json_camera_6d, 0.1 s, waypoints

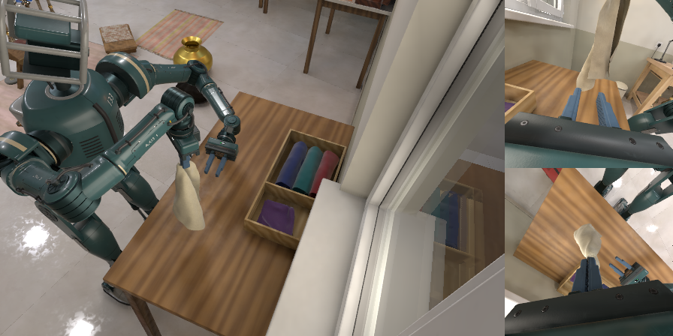R -187 -15 975, -6 65 76, -52 -67 53, 2. L -138 12 1216, -30 83 -48, -95 -27 15, 30. Base. Camera 1102, 6 -65 -76
{"right": {"position": [-0.187, -0.015, 0.975], "rotation": [-0.852, 0.358, -0.381, -0.519, -0.669, 0.533], "gripper": 0.002}, "left": {"position": [-0.138, 0.012, 1.216], "rotation": [0.007, -0.498, -0.867, -0.953, -0.266, 0.145], "gripper": 0.030}, "base": [0.000, 0.000, 0.000]}

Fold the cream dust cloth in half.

{"right": {"position": [-0.184, -0.015, 0.976], "rotation": [-0.760, 0.459, -0.460, -0.647, -0.604, 0.466], "gripper": 0.002}, "left": {"position": [-0.146, 0.022, 1.209], "rotation": [0.009, -0.512, -0.859, -0.947, -0.281, 0.158], "gripper": 0.030}, "base": [-0.001, 0.000, 0.000]}
